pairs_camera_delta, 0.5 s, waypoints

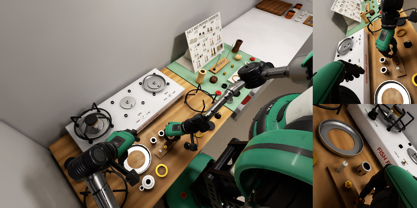R 72 184 789, -2 58 81, -98 -18 10, 2, tips 14 34 124, 16 57 125, 6 44 69, -10 40 62, -21 40 56. L -98 173 547, -2 59 81, -42 73 -54, 96, tips 15 12 123, 21 -106 124, 4 -106 125, -13 -107 122, -28 -104 102. Base. Camera 790, 2 -59 -81

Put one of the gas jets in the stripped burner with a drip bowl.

R: position x=-18 y=-101 z=-8 rotation rx=-0.2 ry=+0.4 rz=+0.6 grip=-2 thumb thumb_x=+5 thumb_y=+28 thumb_z=-12 index index_x=+5 index_y=-25 index_z=-13 middle middle_x=+0 middle_y=+0 middle_z=-5 ring ring_x=+0 ring_y=+0 ring_z=-3 little little_x=+0 little_y=+0 little_z=-3 | L: position x=+0 y=+0 z=+0 | base forward=+0 left=+0 turn_left=+0.0
